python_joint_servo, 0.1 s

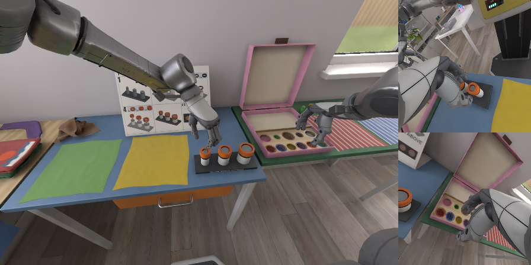R joints 118 118 -111 128 -101 62 -134, 444 -421 917, 0 0 -100, 99 -17 0, 60, tips 12 13 134, 26 89 135, 7 89 136, -11 44 71. L joints 121 31 -127 92 0 55 68, 491 -76 890, 0 0 -100, 74 68 0, 43, tips 14 -21 134, 25 -80 136, 7 -81 135, -11 -44 71. Torso joints 544. Base. Head -8 42. Camera 137 -14 1250, 73 -10 -67, -14 -99 0
right.servo_j([2.055, 2.055, -1.944, 2.238, -1.764, 1.075, -2.337])
right.gripper.move(0.060)
right.move_thumb(0.012, 0.013, 0.134)
right.move_index(0.026, 0.089, 0.135)
right.move_middle(0.007, 0.089, 0.136)
right.move_ring(-0.011, 0.044, 0.071)
left.servo_j([2.113, 0.542, -2.215, 1.599, 0.005, 0.968, 1.180])
left.gripper.move(0.043)
left.move_thumb(0.014, -0.021, 0.134)
left.move_index(0.025, -0.080, 0.136)
left.move_middle(0.007, -0.081, 0.135)
left.move_ring(-0.011, -0.044, 0.071)
torso.move(0.544)
base.move(0.000, 0.000, 0.000)
head.move(-0.139, 0.731)

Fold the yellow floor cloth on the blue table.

right.move_thumb(0.012, 0.012, 0.134)
right.move_ring(-0.011, 0.043, 0.071)
left.servo_j([2.128, 0.585, -2.230, 1.673, 0.043, 0.840, 1.279])
left.move_thumb(0.013, -0.021, 0.134)
left.move_middle(0.006, -0.081, 0.135)
head.move(-0.136, 0.730)
